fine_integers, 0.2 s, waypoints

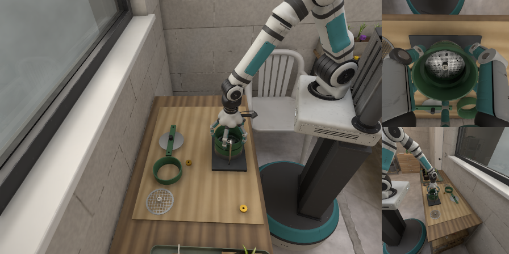R 421 227 135, 0 0 -100, 62 79 0, 124, tips 0 -72 147, 67 -22 146, 41 56 146, -41 55 147, -67 -22 147. Base. Camera 299 939 903, 28 -65 -70, -94 -33 -6
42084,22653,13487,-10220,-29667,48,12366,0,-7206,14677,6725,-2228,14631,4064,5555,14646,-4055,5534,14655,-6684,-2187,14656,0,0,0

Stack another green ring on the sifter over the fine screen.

42084,22671,12960,-10222,-29673,33,10878,0,-5519,14752,3886,-1364,14528,2442,3299,14511,-2358,3278,14519,-4031,-1309,14583,3,-2,0
